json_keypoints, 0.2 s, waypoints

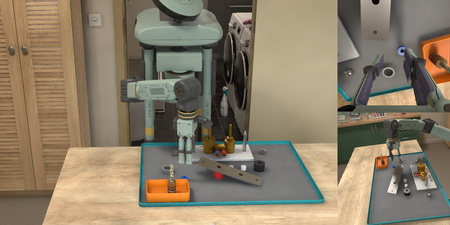R 792 0 90, -1 1 -100, 96 -29 -1, 42. Base. Camera 2307 -104 879, -92 2 -38, 3 100 0
{"arm": {"points": [793.2, -0.9, 210.1, 762.6, 8.9, 90.4, 822.1, -9.1, 89.9]}, "base": [0.0, 0.0, 0.000]}

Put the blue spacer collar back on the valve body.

{"arm": {"points": [812.1, -10.3, 182.2, 781.0, -9.0, 62.2, 843.2, -10.4, 62.2]}, "base": [0.0, -0.1, 0.000]}
